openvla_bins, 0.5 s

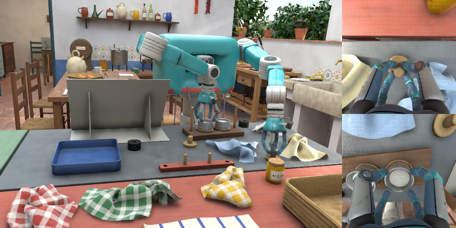R 161 19 1351, -4 96 27, -85 -17 49, 63, tips 0 -38 123, 38 0 123, 0 38 123, -38 0 123. L 393 141 1115, -2 100 3, -51 1 -86, 20, tips 0 15 123, 15 0 124, 0 -18 123, -18 0 124. Base. Camera 452, 4 -96 -26

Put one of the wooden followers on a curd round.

128 128 128 128 128 128 128 128 128 128 128 128 128 128 128 128 128 128 128 128 128 128 128 128 128 3 128 120 124 117 128 122 128 139 122 139 128 122 128 128 128
